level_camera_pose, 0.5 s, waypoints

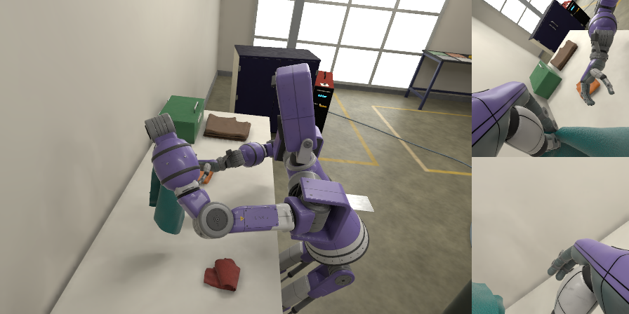R -123 790 1022, -51 34 -79, -84 0 54, 70, tips 15 4 124, 21 89 126, 4 90 125, -12 89 122. L -202 569 854, -32 93 16, -18 10 -98, 0, tips 15 -41 125, 22 -50 126, 5 -49 126, -13 -46 122. Base. Camera 991, 5 54 84, 100 -9 0
R469697506449534421416500554070t500500500i500500500m500500500r500500500 L449642464468593516482510402000t500500500i500500500m500500500r500500500 B500500500

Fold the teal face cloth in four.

Ri500499500 L449636467474596511472504404000t504463480i496524488m500513493r500499500
